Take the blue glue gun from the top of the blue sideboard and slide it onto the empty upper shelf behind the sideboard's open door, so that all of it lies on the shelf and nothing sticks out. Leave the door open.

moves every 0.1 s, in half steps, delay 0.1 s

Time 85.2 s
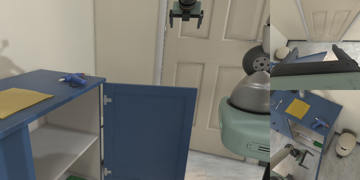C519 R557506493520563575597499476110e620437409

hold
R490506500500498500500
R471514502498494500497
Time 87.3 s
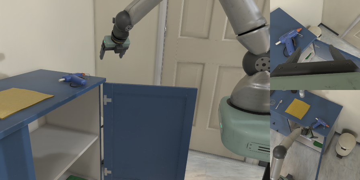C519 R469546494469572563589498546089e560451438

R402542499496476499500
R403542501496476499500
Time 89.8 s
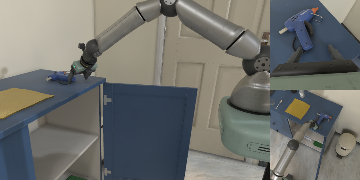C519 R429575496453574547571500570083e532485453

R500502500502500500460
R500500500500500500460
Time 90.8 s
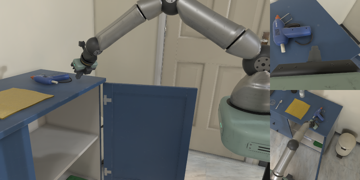C519 R429572496452574548571500570000e533483453

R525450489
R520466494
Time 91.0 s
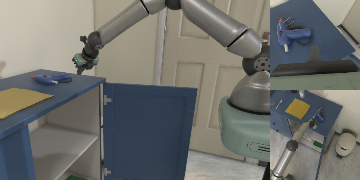C519 R432565495452574548571500570000e537477452

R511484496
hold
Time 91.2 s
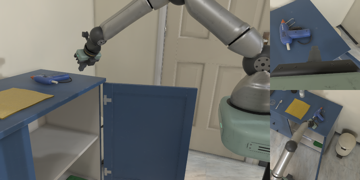C519 R434561495452574548571500570000e539474451

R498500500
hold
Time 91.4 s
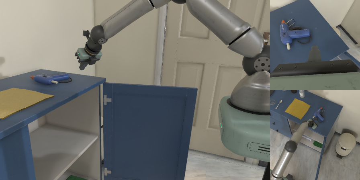C519 R434561494452574548571500570000e540473451

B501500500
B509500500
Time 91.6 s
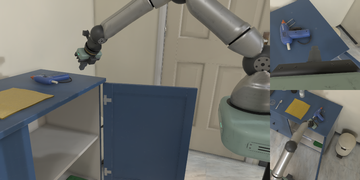C519 R434561494452574548571500570000e540473451

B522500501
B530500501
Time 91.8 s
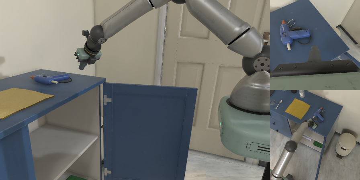C519 R433560495452574548571500570000e539473452

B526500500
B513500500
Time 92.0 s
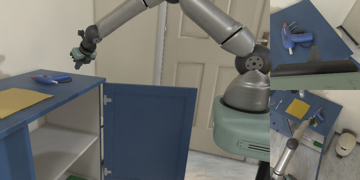C519 R426561497452574548571500570000e532473454

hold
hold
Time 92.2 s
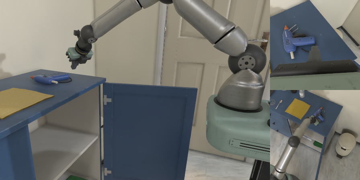C519 R423561498453574548571500570000e529473455

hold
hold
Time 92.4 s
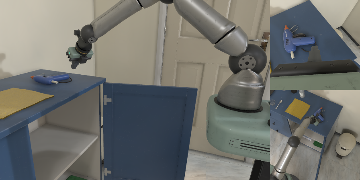C519 R423560498452574548571500570000e529473455

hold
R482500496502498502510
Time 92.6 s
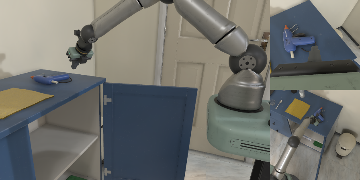C519 R424561498452574548571500570000e529473455

R463502490503494503524
R442506483503490503500
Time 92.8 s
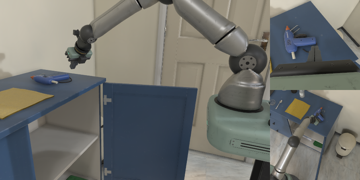C519 R421560497451573548570500571016e529474455

R426504482505486507518
R413504479507484508500
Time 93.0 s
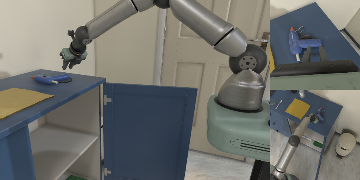C519 R414561495448572547567500574039e525478455

R407504475507482508515
R413506477506484510500
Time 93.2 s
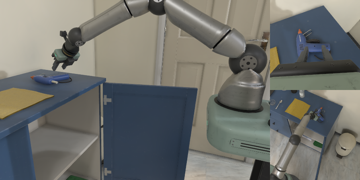C519 R404561492443569545562500578056e521484454

R423504479506486510507
R440502483505488505500
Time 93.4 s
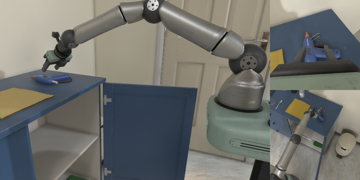C519 R395562490439566543557501582064e517491454

R461502491503492505500
R480500496
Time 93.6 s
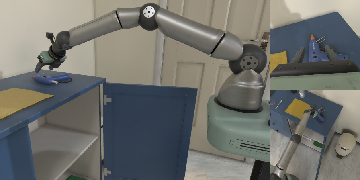C519 R389563488436565541554500584064e513498453

hold
hold
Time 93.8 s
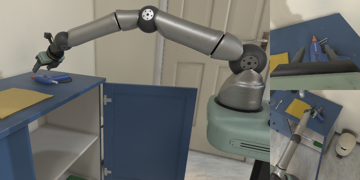C519 R387562488435564541554500584064e512500453

hold
R486504507
R474510517500498500500
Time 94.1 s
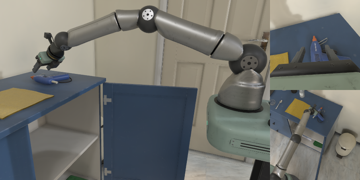C519 R388562488435564541554500584064e512500453

R471524520
R473530519
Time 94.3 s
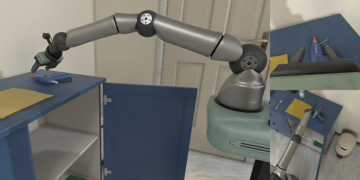C519 R385564489435564540553500585064e510506453

R483536511
R493536505
